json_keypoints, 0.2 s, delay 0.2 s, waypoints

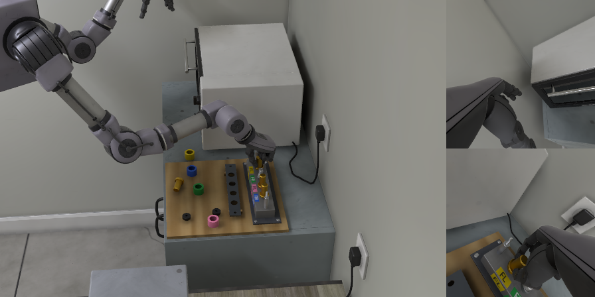R 596 -452 64, 0 0 -100, 98 -18 0, 4, tips 13 33 124, 22 60 124, 5 44 67, -11 40 59, -27 38 54. L 617 192 328, 0 0 -100, -100 0 0, 96, tips 15 12 123, 26 -105 124, 5 -106 125, -16 -106 122, -40 -102 103. Base. Camera -442 -1766 1354, 45 66 -59, 82 -57 0
{"right": {"points": [596.5, -452.0, 184.3, 584.1, -449.6, 64.4, 608.1, -453.9, 64.3], "thumb": [13.4, 32.6, 123.6], "index": [21.6, 59.8, 124.4], "middle": [5.0, 44.0, 66.7], "ring": [-11.5, 40.1, 58.8], "little": [-27.3, 38.3, 53.7]}, "left": {"points": [616.8, 191.6, 447.7, 558.8, 191.5, 327.7, 674.8, 191.5, 327.8], "thumb": [15.0, 12.0, 123.1], "index": [25.9, -105.4, 124.4], "middle": [5.0, -106.2, 125.3], "ring": [-16.1, -106.3, 121.7], "little": [-39.7, -102.0, 103.2]}, "base": [0.0, 0.0, 0.000]}

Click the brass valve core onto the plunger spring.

{"right": {"points": [592.0, -452.2, 171.0, 581.3, -449.4, 51.0, 600.9, -452.9, 50.9], "thumb": [16.6, 46.9, 119.0], "index": [20.7, 47.3, 119.5], "middle": [5.0, 44.0, 64.2], "ring": [-11.4, 40.6, 57.7], "little": [-27.2, 38.8, 52.6]}, "left": {"points": [616.5, 191.9, 447.5, 558.5, 191.9, 327.5, 674.5, 191.9, 327.5]}, "base": [-0.1, 0.0, 0.000]}
